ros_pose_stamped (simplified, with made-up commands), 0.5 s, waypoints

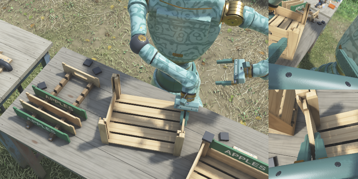R 598 100 167, 60 2 -80, 5 -100 1, 9. L 344 220 271, 4 -95 -31, -99 -8 11, 110. Base. Camera 1394 84 1553, -55 -15 -82, -24 97 -2
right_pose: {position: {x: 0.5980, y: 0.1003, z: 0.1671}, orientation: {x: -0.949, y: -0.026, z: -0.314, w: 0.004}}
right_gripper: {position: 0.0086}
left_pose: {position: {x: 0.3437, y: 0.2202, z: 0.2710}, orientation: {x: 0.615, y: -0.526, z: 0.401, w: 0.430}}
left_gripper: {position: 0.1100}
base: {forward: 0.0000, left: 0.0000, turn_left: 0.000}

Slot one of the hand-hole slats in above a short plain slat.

right_pose: {position: {x: 0.5974, y: 0.1007, z: 0.1644}, orientation: {x: -0.949, y: -0.030, z: -0.314, w: 0.006}}
right_gripper: {position: 0.0330}
left_pose: {position: {x: 0.3437, y: 0.2205, z: 0.2709}, orientation: {x: 0.614, y: -0.527, z: 0.400, w: 0.431}}
base: {forward: 0.0000, left: -0.0001, turn_left: 0.000}
